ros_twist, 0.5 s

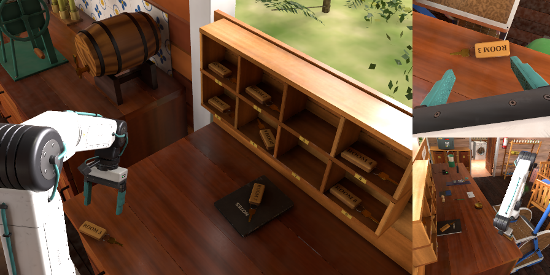R 484 237 86, -41 -26 -87, -52 85 -1, 95. Camera 271 -510 1008, 46 57 -68, 77 -63 -1

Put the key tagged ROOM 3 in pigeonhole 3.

twist: {linear: {x: -0.046, y: 0.018, z: -0.014}, angular: {x: -0.07, y: 0.16, z: -0.24}}
gripper: {position: 0.095}
